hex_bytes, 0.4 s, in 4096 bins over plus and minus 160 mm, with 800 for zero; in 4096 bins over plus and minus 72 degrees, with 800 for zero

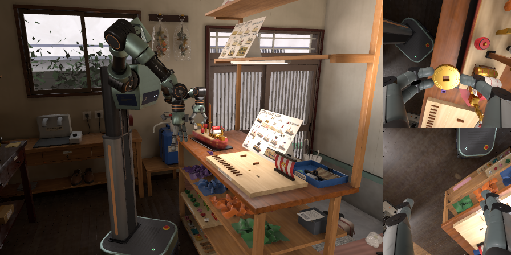R -60 350 1148, 0 100 0, 26 0 97, 126, tips 0 -75 146, 12 74 147, -12 74 147. L 42 430 1843, -5 100 -3, 85 6 52, 42, tips 0 30 129, 12 -30 131, -12 -30 131. Base. Camera 593, 0 24 97, 100 1 0

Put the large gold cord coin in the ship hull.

8098047FB80080080000080080080080080080080080080080B7FD7FE800800800C8B800800800800800800800800800620973882
